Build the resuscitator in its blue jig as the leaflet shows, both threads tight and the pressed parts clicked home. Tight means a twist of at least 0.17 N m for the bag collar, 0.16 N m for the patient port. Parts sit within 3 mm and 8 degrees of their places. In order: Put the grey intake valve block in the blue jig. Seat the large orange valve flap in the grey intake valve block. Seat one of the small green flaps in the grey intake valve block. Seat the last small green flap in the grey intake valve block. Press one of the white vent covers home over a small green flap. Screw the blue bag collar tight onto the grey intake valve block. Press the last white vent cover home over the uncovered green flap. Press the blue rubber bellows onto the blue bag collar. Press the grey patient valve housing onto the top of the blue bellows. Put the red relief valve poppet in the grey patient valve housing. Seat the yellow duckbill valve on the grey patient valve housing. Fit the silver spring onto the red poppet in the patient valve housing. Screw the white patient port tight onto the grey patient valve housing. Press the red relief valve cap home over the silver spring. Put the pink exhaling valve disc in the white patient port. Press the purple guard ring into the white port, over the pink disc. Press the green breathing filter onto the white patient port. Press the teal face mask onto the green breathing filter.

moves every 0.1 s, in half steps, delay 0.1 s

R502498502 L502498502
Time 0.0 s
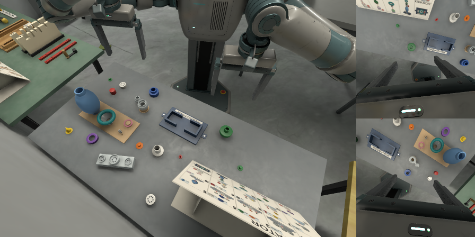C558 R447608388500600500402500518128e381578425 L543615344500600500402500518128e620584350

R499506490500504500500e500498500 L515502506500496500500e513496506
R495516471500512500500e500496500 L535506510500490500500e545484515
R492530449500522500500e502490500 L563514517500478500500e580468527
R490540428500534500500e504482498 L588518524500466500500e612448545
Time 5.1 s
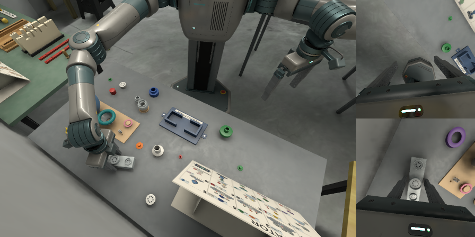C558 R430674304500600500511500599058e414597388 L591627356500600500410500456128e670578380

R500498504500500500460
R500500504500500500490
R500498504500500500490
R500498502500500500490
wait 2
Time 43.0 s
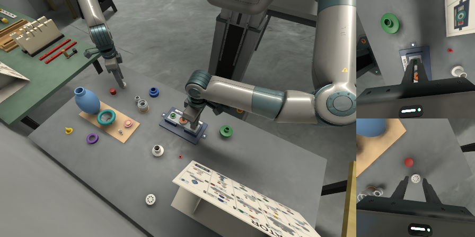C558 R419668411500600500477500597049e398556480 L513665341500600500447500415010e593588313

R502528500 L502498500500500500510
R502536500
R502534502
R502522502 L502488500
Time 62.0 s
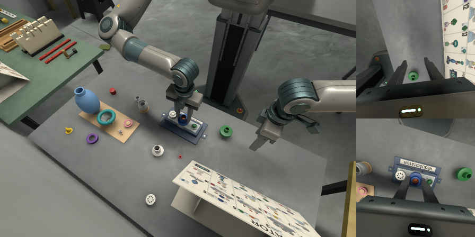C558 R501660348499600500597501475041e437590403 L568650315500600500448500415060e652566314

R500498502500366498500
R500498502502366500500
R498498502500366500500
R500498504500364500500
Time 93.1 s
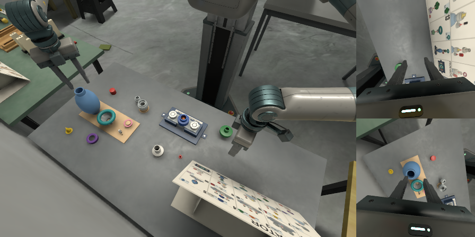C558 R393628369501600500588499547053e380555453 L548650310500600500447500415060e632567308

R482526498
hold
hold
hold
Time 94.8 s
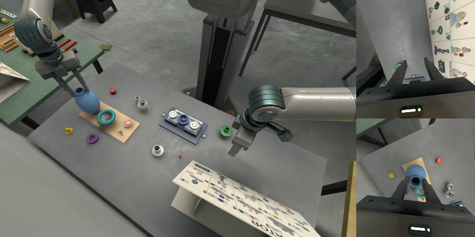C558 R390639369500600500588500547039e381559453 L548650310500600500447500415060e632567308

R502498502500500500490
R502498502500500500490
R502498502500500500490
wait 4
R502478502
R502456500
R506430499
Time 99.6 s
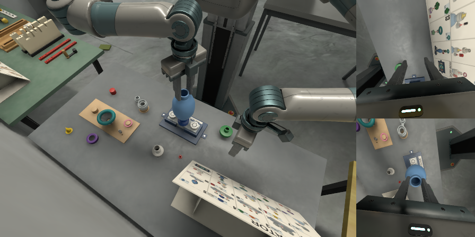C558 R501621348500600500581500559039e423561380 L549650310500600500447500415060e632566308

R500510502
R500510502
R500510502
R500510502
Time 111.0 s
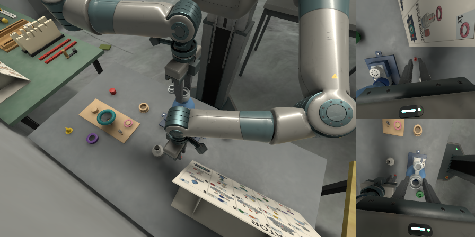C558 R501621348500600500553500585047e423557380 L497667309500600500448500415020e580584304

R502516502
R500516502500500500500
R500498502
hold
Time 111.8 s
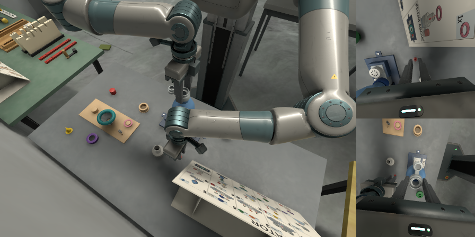C558 R501621348500600500553500585047e423557379 L497668309500600500448500415020e580584304

R502500502500500500514 L500512502
R500500502500500500510 L500526504
L499532506
R500494504 L500528504
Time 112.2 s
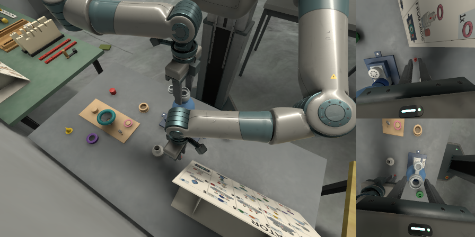C558 R501622348500600500553500585057e423558379 L497670309500600500448500415020e580586305

R500478504 L500518504
R500462504 L500512504
R500466502
hold
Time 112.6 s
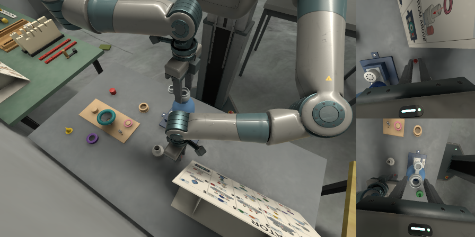C558 R501619348500600500553500585057e423556379 L497674309500600500448500415020e580587306

R500492502
L500498502500500500480
hold
hold
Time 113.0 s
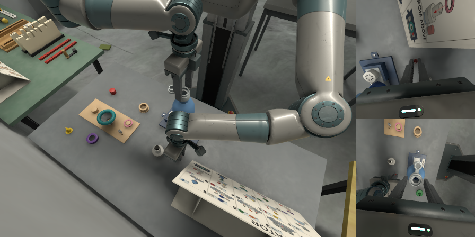C558 R501617348500600500553500585057e423554379 L497674309500600500448500415006e580587306

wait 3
R500478502
R496458504
R478446502500504500500
R456452501500508500500
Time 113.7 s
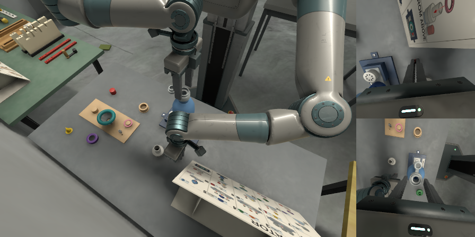C558 R501614348500600500553500585057e422553379 L497674309500600500448500415006e580587306

R424468498500516500500
R396488496500522500500
R376510496500524500500
R368526495500526500500
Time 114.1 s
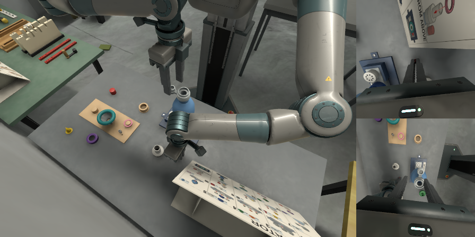C558 R490608348500600500559500581057e415549384 L497674309500600500448500415006e580587306

R368536495500526500500
R368542495500528502497 L500494502
R370546496500528502500 L500474502500496500500
R370550496500528502496 L500448502500492500500
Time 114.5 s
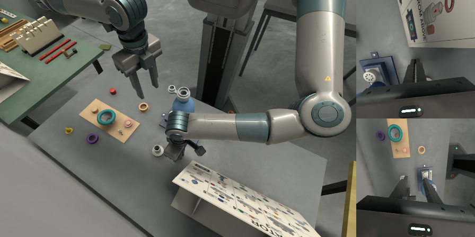C558 R465614347500600501572500569054e399552402 L497674310500600500448500415006e580587306

R372554494498526500500 L493416507500480500500
R372554494498526500495 L485390512500468500500
R372556494498526502500 L474374521500458500500
R374556496500528502496 L466370530500454500500
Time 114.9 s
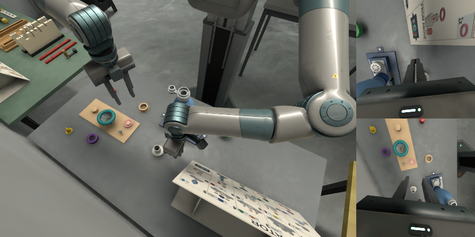C558 R443623345501600500582499557045e392557415 L495659310500600500459500409006e579581303

R374558494500528502500 L459374540500452498500
R374560494500528502496 L456378549500452498500
R376560494498526502500 L457384560500452498500
R376562494498526502500 L458386570500452500500
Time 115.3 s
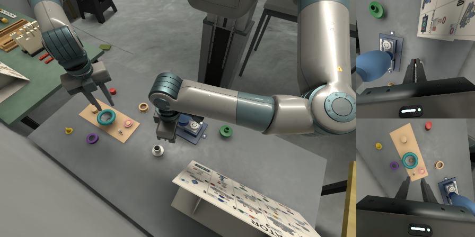C558 R421634344500600501590499543037e389560423 L488638317500600500486500401006e570574301

R378560495498526502500e496516522 L467392579500454500500e435434491
R378562495498528502500 L474396588500454500500e437406487
R378562495498528502500 L487402595500452500500e443402488
R380564493498528502497 L501408603502452500500e446404494
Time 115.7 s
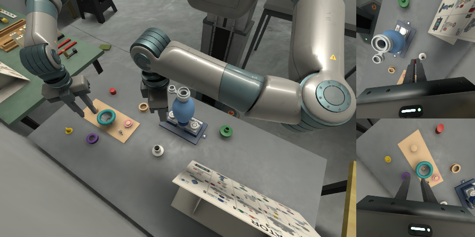C558 R403643344500600501595499530037e388563427 L483622329500600499510499401006e562566300

R380564493498528502497 L519418605502454498500e458426497
R384566493498526502500 L533430600502456498500e470440499
R388564492498526502500 L541450587502464498500e482452498
R400562493500522502500 L541472569502474500500e492454497
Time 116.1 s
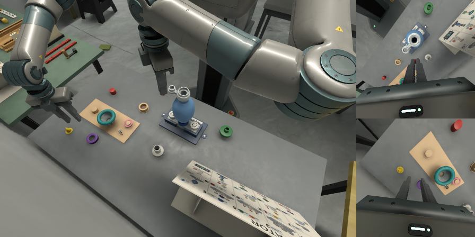C558 R381655343501600500599499514034e389567426 L484608346500600499537499407006e554551300

R422554493500516504500 L529500545e498476498
R446542496 L519524524e504502498
R472526497 L511540511502498498500
L506544505
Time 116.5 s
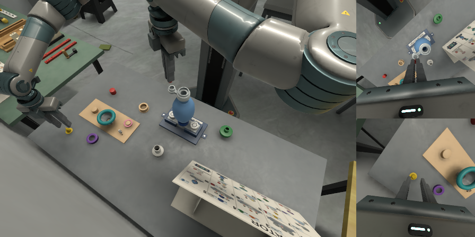C558 R366665343501600501600499504034e394571419 L489606355500600499547499412006e553546300

L504532502
L502516500
hold
hold
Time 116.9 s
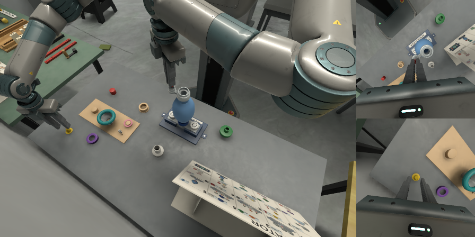C558 R365667342500600500600500504034e395572418 L490612355501600500548499412006e553550300

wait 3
R504494498 L506498501
hold
L506498499
hold
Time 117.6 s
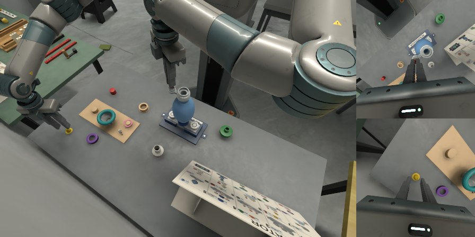C558 R365666342499600500600501504034e395572418 L490612355501600500548499412006e553550300

hold
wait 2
L504502502
L504506502
L504510502
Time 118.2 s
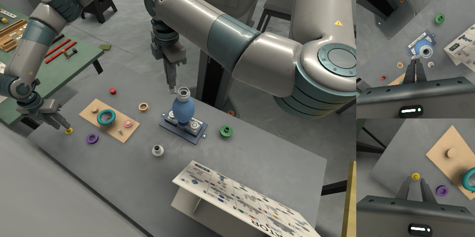C558 R365666342499600500600501504034e395572418 L490612355501600500548499412006e554550300

L502510502
L502510500500500502500
L502510500
L502510500
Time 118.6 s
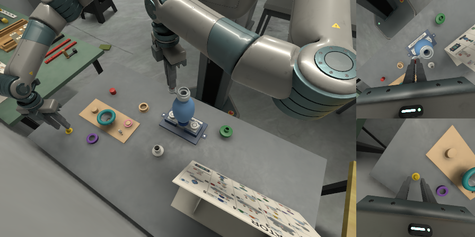C558 R365666342499600500600501504034e395572418 L490615355500600500548500412006e554552300

L504510502
L504510502
L504510500
L502508500
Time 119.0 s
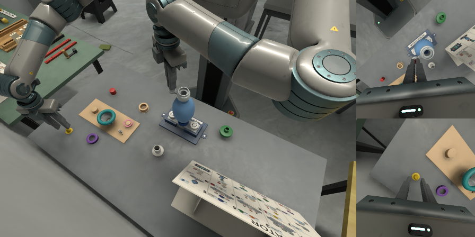C558 R365666342499600500600501504034e395572418 L490616355500600500548500412006e554553300

hold
hold
hold
L502498500
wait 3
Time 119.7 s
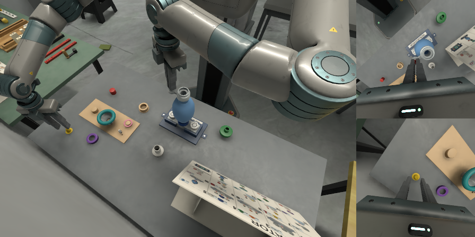C558 R365666342499600500600501504034e395572418 L490617355500600500548500412006e554553300

L504500500500500500514
L504500500500500500510
hold
hold
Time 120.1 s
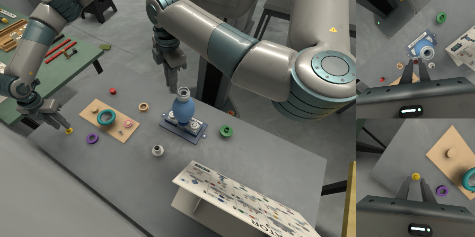C558 R365666342499600500600501504034e395572418 L490617355500600500548500412016e554553300

R504496502500504500500 L502494500
R504494502500516500500 L504480500
R504492502500530500500 L508464497
R504490502500538500500 L526450487500496500500
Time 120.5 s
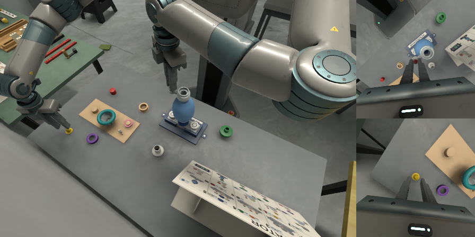C558 R365666342500600500600500496034e395572418 L490614355500600500548500412016e554552300

R504488502500542500500 L546446469500492500500
R504488500500542500500 L574452448500488500500
R504488500500542500500 L596466432500484500503
R504490500500542500500 L609486424500484500500
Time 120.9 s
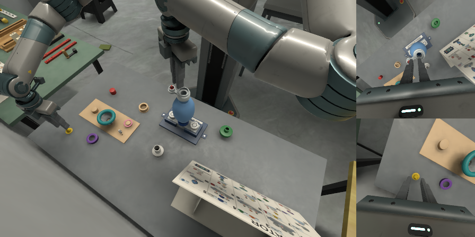C558 R365665342500600500596500472034e394572418 L500607347500600500553500415019e567547296

R504492502500542500500 L611508422500482500507
R504498502498542500500 L609532424500482500500
R504504502498544500500 L605550427500482500507e652526509
R504506502500544500500 L600566431500482498500e639530517
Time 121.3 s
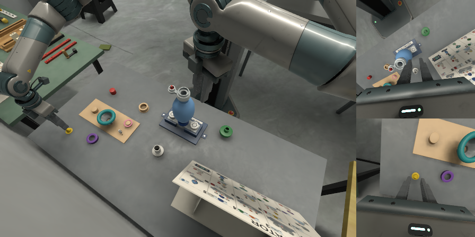C558 R365664342500600500587500451034e394572419 L516609335499600500560501420033e587548294

R502506502500542500500 L596576434500482498506e630530524
R502508502500542500500 L589588437500482498500e619536529
R502508502500538500500 L585594441498484500500e609538534
R502506502500526500500 L579600444498484500500e597536535
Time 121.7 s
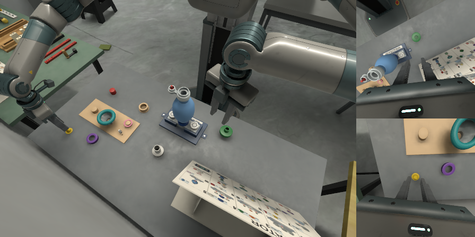C558 R365666342500600500570500429034e395573419 L533625322500600501569501428039e615555299

L574602448498484500500
L566602453498482500500
L557596460498484500500
L544578471
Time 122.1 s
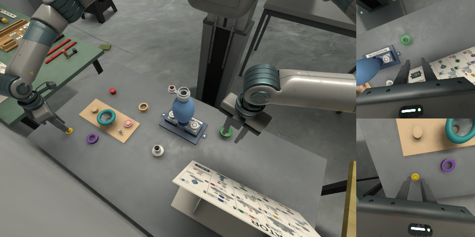C558 R365667342500600500566500425034e395573418 L544640314500600501575500434039e626559303

L530556479
L517530490
hold
hold
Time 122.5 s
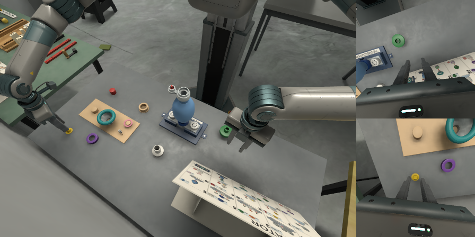C558 R365667342500600500566500425034e395573418 L549650311500600500577500437039e631563307

L500498502500498500500
hold
hold
hold
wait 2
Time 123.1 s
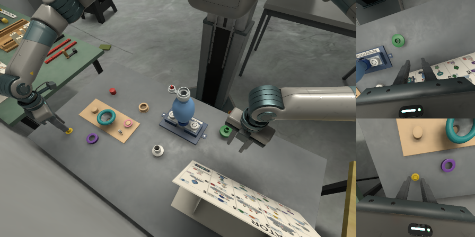C558 R365667342500600500566500425034e395573418 L549650311500600500578500437039e631563307

R500498504 L498498502
hold
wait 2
R502506502500496500500
R500516502500492500500
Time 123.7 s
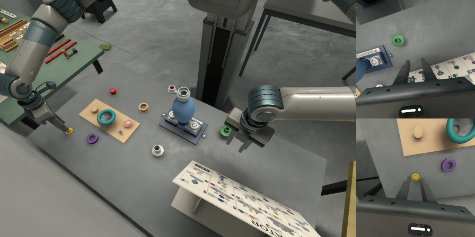C558 R365667342500600500567500425034e395573419 L548650311500600500578500437039e631563307

R502526500
R502530500
R502528500
R502522502
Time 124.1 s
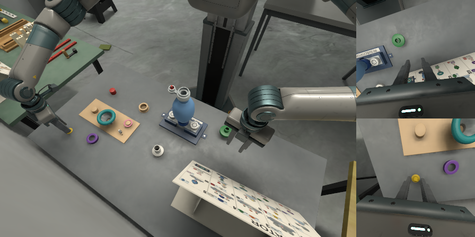C558 R365671342500600500569500428034e397575417 L548650311500600500578500437039e631563307

R500516502
hold
R502504502
hold
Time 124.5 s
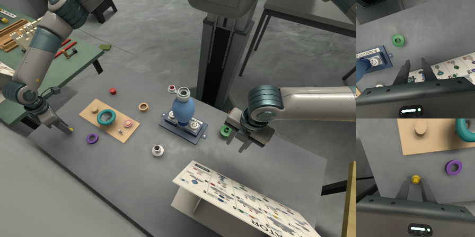C558 R365674342500600500569500428034e398577415 L548650311500600500578500437039e631563307

R502498502500500500466
hold
hold
R502498502
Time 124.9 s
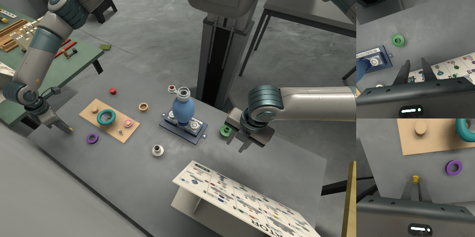C558 R365674342500600500569500428018e398577415 L548650311500600500578500437039e631563307

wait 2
R506480503
R516460504
R538434504498498500500
R562422507500496500500
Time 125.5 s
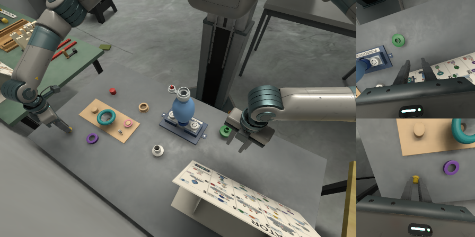C558 R366671342500600500569500428018e397576417 L548650311500600500578500437039e631563307

R586414507500494500500
R600414509500492498500
R608418510
R612420510500494496500
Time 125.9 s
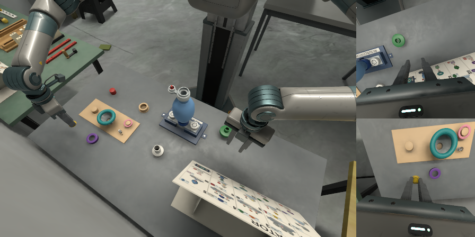C558 R380657343499600499572500430018e391570425 L548650311500600500578500437039e631563307

R614424511502494498500
R616426511502492498500
R618428511
R618430511502494498500
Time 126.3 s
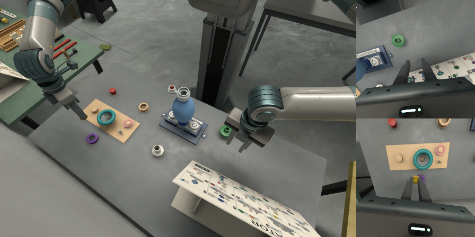C558 R399644344499600499574500433018e388565428 L548650311500600500578500437039e631563307

R618430509502494498500
R618430509502492498500
R620432509
R622432509500494498500
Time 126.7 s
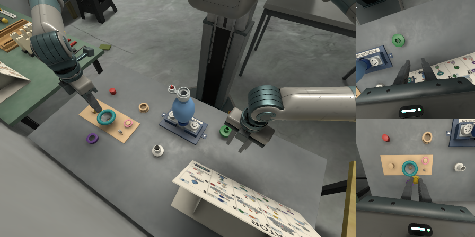C558 R419633345499600500577500436018e388562425 L548650311500600500578500437039e631563307

R622434509500494498500e520478448
R622436509500492498500e525474440
R620438509502492498500
R622440509502494498500
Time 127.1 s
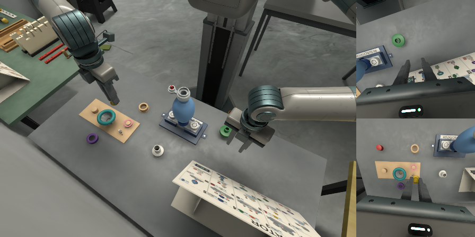C558 R439622346500600499579500439018e391559418 L548650311500600500578500437039e631563307

R622440509500494498500
R623442512500494500500
R623446512500492500500
R625448512
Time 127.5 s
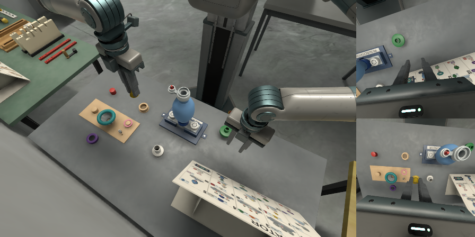C558 R463611347500600499581500442018e399554402 L548650311500600500578500437039e631563307

R626452510500494498500e561458418
R626456510500494498500e570444417
R625466512500492498500e575452420
R621478511
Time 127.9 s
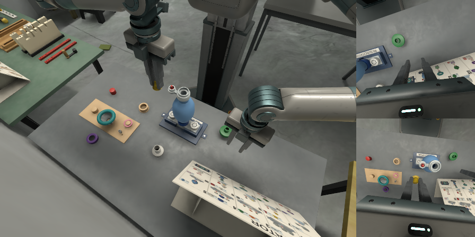C558 R484604348500600500584500445018e410546388 L548650311500600500578500437039e631563307

R603500511500494498500 L500498504
R580518509
R549534507
R528538505
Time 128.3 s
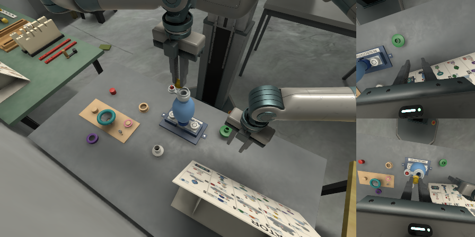C558 R498605348500600500585500447018e419546380 L548650311500600500578500437039e631563307

R512528503
R504514502
hold
hold
